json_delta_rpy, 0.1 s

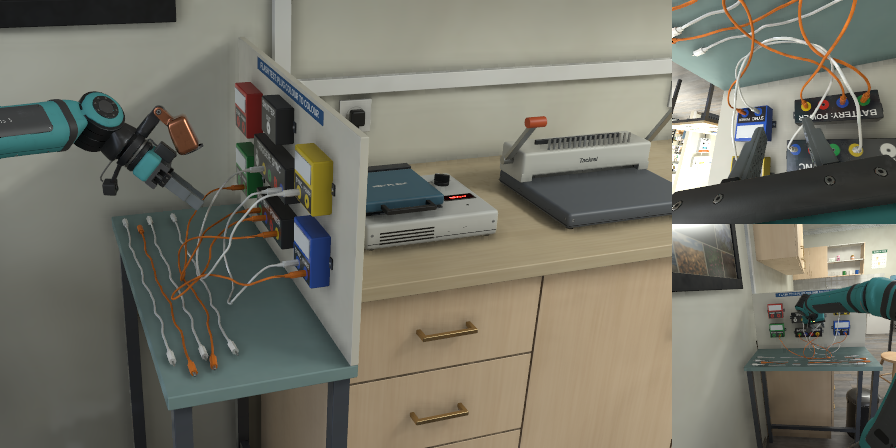R 545 -123 199, 49 -60 -63, 65 73 -19, 45. Base. Camera -421 -1255 797, 71 58 -40, 65 -76 3

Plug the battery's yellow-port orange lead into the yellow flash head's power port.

{"arm": {"position": {"x": -1.6, "y": 0.2, "z": 0.3}}}
